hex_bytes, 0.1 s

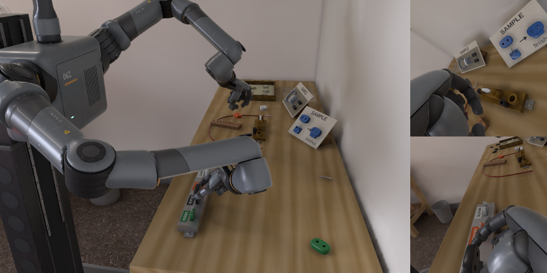R -19 537 855, -75 64 18, 31 9 95, 25, tips 15 18 123, 26 73 125, 6 45 64, -14 43 56. L 115 440 1254, -5 97 25, -71 15 -69, 3, tips 17 -32 108, 25 -60 109, 6 -44 74, -13 -40 67. Base. Camera 592, -1 40 91, 100 2 0

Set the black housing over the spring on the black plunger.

7EA804812800800800E5F800800800800800800800800800800800800800800800800800800F83800800800800800800800800800800800800800800800
